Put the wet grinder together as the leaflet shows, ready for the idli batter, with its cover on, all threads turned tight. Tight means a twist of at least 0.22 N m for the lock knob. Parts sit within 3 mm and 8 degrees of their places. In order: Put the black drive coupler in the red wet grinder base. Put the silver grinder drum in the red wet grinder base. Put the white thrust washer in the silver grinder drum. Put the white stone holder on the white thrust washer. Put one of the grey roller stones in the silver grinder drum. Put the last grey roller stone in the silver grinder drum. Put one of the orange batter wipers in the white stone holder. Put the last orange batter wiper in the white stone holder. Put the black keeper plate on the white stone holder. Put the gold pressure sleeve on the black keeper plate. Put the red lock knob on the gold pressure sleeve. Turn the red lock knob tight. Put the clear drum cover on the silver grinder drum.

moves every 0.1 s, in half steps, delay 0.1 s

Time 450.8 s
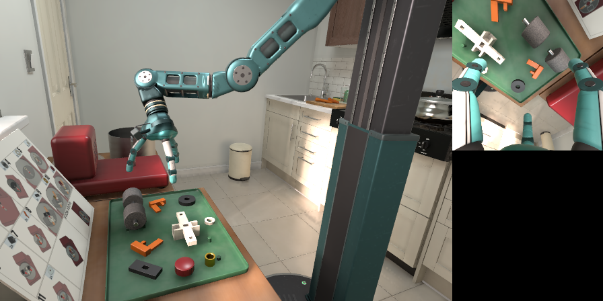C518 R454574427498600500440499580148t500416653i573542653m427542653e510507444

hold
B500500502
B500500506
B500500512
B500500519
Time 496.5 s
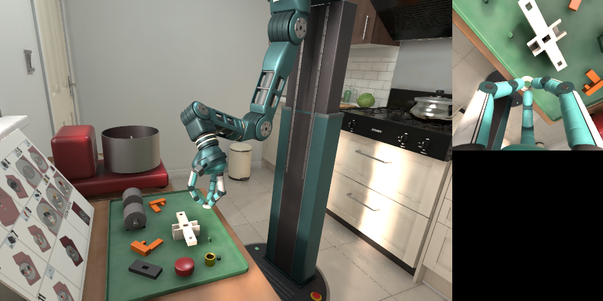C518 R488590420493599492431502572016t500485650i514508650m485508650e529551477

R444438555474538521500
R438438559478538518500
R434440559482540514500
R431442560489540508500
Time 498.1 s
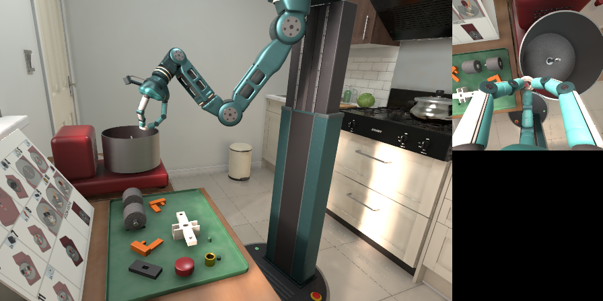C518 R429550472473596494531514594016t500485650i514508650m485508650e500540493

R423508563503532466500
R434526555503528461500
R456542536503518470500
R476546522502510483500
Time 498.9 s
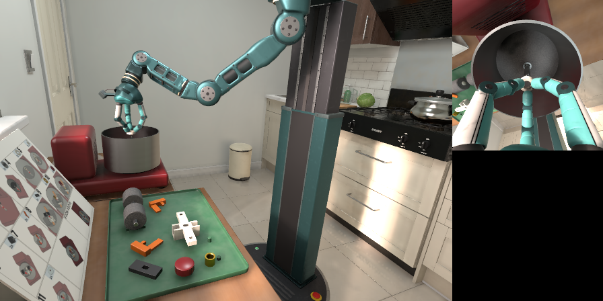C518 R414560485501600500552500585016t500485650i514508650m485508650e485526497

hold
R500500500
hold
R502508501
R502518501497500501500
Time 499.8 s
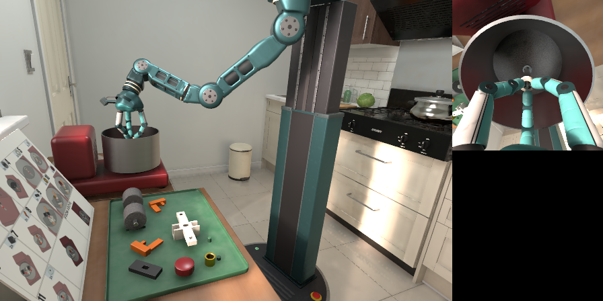C518 R414569485501600499552501585016t500485650i514508650m485508650e487528497

R500542500
R500542500
R500542500
R500542500
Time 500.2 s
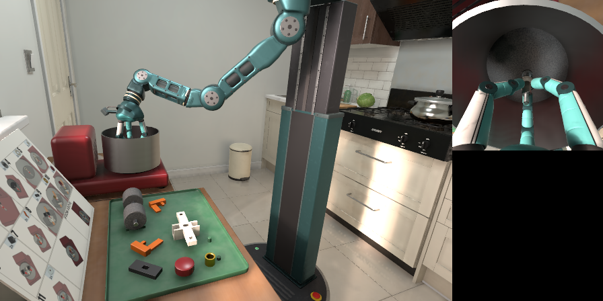C518 R414579485501600499552501585016t500485650i514508650m485508650e488530497

R500534500
R502526501
R502514501
R500506500
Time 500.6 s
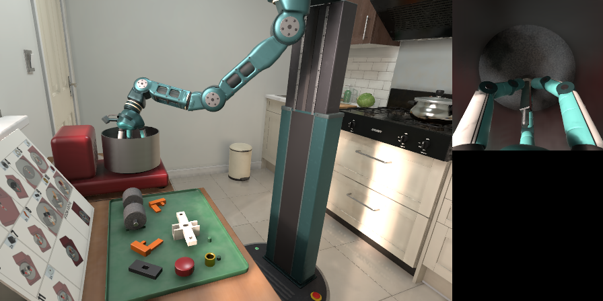C518 R415583485501600499552501585016t500485650i514508650m485508650e489531497

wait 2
Rt500509496
R500500500t500500499i496498497m505497497
Rt500482502i513507501m488507501
Rt500474502i525514502m476514502
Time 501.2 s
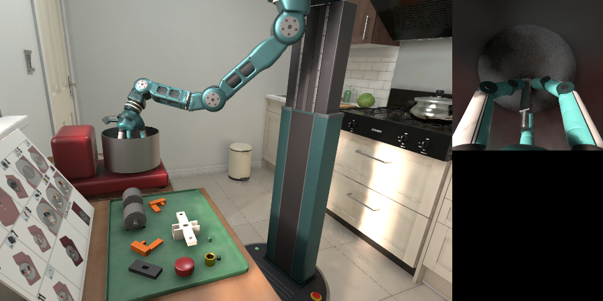C518 R414583485500600499552501585016t500484650i514508650m486508650e489531497

Rt500471502i526515503m475515503
Rt500484500
Rt500493500i507504500
hold
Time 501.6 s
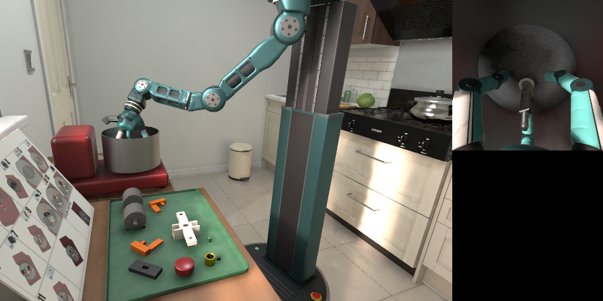C518 R414583485500600499552501585075t500454652i540523652m461523653e489531497

hold
hold
R500496500
R500480500
R500458500
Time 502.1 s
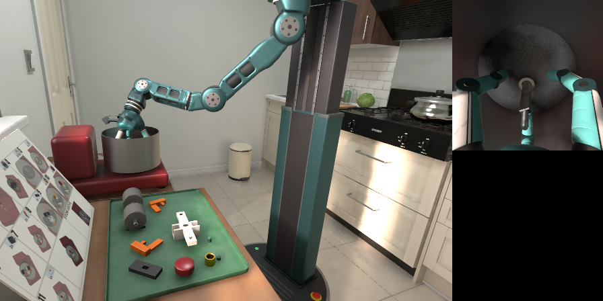C518 R415582485500600499552501585076t500453652i540523652m460523653e489531497

R500434500
R500418500
R501410498
R505410494500498504500
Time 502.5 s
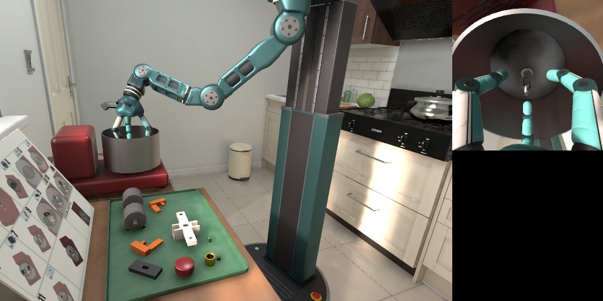C518 R415566485500600499552501585076t500453652i540523652m460523653e487528497

R523420471499490520500
R545438448497482534500
R564460427496474540500
R572476419498472537500
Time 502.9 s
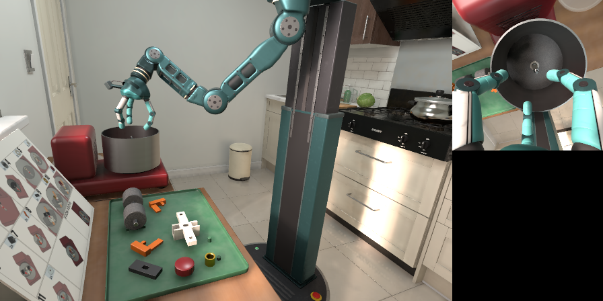C518 R422552476479598496541513590076t500453652i540523652m460523653e495536494

R575492414499470526500
R570504414499468515500
R569512413499466506500
R569516413502468501500
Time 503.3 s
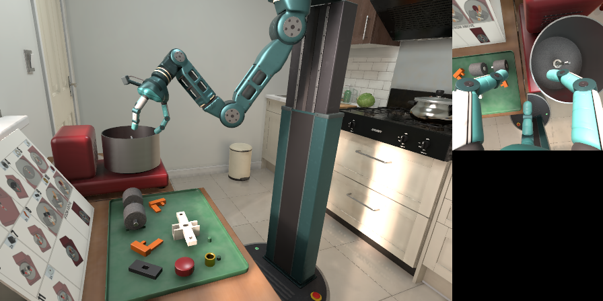C518 R436552458467594489517517597076t500453652i540523652m460523653e507544488

R569518413502468501500
R568522415502466501500
R567528417503466499500
R566532419503466499500
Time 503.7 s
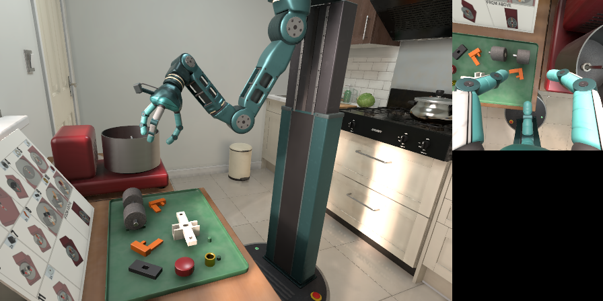C518 R451556440470594484494515599076t500453652i540523652m460523653e515547482

R563538420501466498500
R563540420501466498500
R562546421504468495500
R560552422511468490500
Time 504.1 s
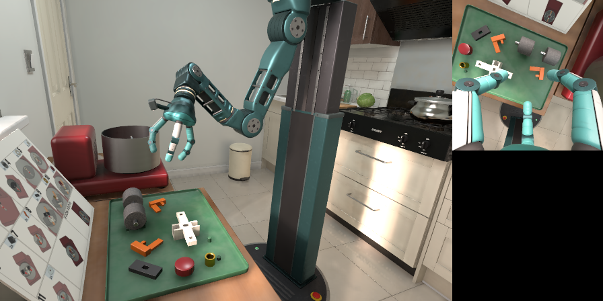C518 R464565423475595480470513595076t500453652i540523652m460523653e521549478

R555560427517470484500
R551566431521472479500
R542572440524476478500
R534574452522480482500
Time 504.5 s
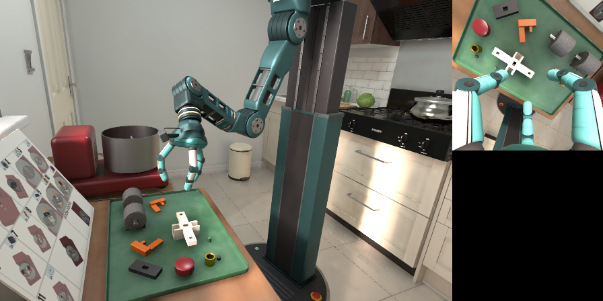C518 R475579409492599491453504588076t500453652i540523652m460523653e519546469

R524568469516486485500
R515558483509492491500
R506542492504496495500
R502528496
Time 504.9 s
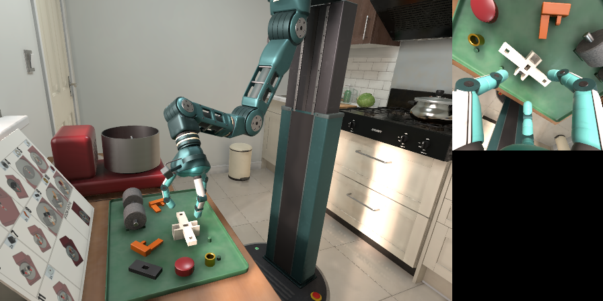C518 R479591404500600500447500585076t500453652i540523652m460523653e518544464

R498514499
R500506500
hold
hold
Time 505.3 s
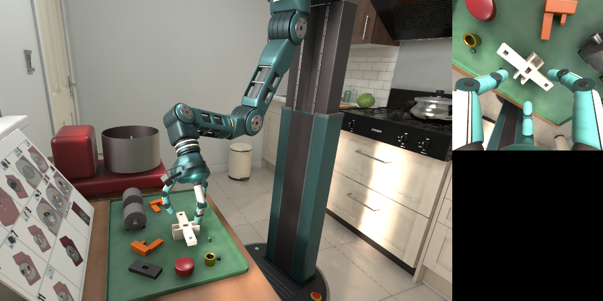C518 R479593404499600500447500585076t500453652i540523652m460523653e518544464

R500512500
R500528500
R500538500501500498500
R500536500
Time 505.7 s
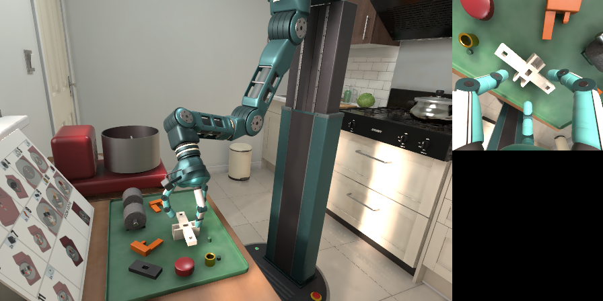C518 R479598404500600500447500585076t500453652i540523652m460523653e518544464

R500530500
R499524502
hold
R500504500
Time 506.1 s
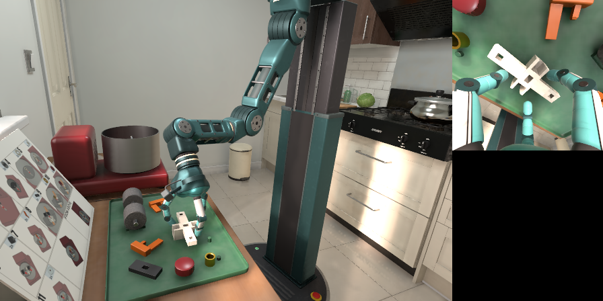C518 R479603404500600500447500585076t500453652i540523652m460523653e518544464

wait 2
Rt500503500i498499500m503498500
Rt500505500i496498500m505497500
hold
Rt500505500i496498500m505497500
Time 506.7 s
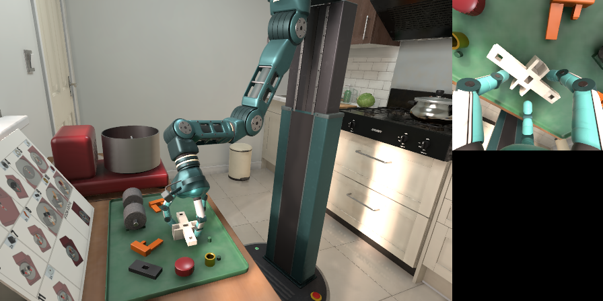C518 R479603404500600500447500585069t500457652i537522652m464521653e518544464

Rt500505500i496498500m505497500
Ri496498500m505497500
Rt500504500i496498500m505497500
Rt500504500i496498500m505497500
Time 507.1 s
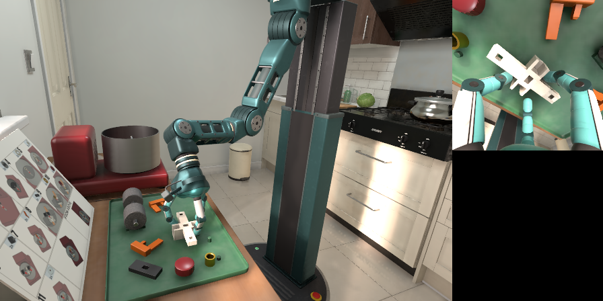C518 R479603404500600500447500585059t500462652i534520652m469518653e518544464

Rt500504500i496498500m505497500
Rt500504500i496498500m505497500
Rt500504500i496498500m505497500
Rt500504500i501500500m505497500
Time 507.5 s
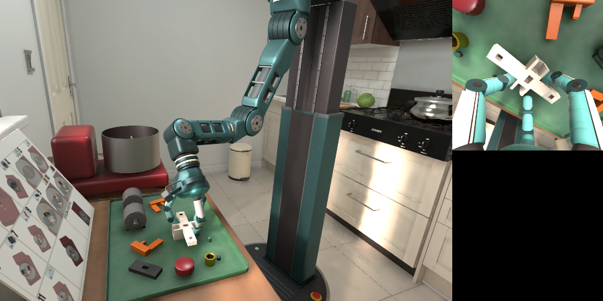C518 R479603404500600500447500585048t500467652i530517652m474515653e518544464

Rt500499500i501500500m505497500
Rm505497500
Rm505497500
Rm505497500
